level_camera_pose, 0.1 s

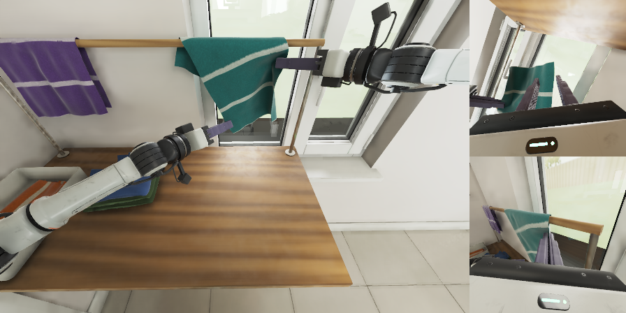R 127 133 522, -70 15 70, 72 23 66, 2. L -39 313 491, 57 19 80, -74 54 41, 44. Base. Head 0 42. Camera 469, 0 67 74, 100 0 0
R532533381430515570572523566002 L490578373557519580426554541044 B500500500 E500500

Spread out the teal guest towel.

R532533381430515570572523566000 L493582375555517582427556538044 E499500
